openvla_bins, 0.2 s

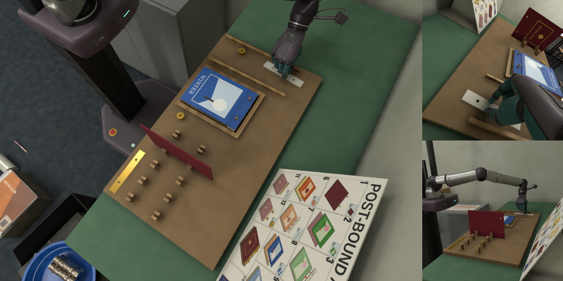R 252 -224 780, 18 43 88, -61 76 -25, 0, tips 15 38 125, 15 61 125, 7 44 66, -9 41 59, -21 40 53. Base. Camera 702, -4 -34 -94

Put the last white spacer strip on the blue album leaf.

128 122 112 127 119 103 0 128 127 128 128 129 128 128 128 128 127 129 127 128 128 128 128 128 128
